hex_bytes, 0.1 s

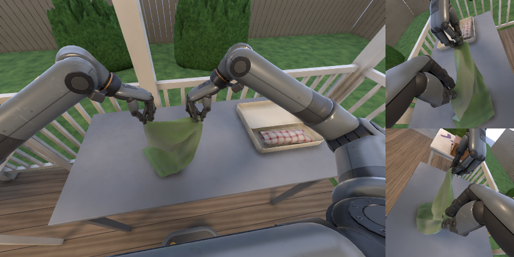R 20 362 355, 0 99 -16, -99 2 13, 2, tips 16 36 124, 24 53 126, 6 56 125, -13 47 121. L -157 348 332, 4 99 -15, -80 -6 -60, 0, tips 17 -40 123, 24 -55 125, 6 -54 125, -13 -47 121. Base. Head -8 50. Camera 1476, 0 77 64, 100 0 0

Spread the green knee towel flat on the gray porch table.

8A27DD72183788A7DEFFF8008008008008008008008008008008008008A685971D7BF87486EFFF800800800800800800800800800800800800800800800800800
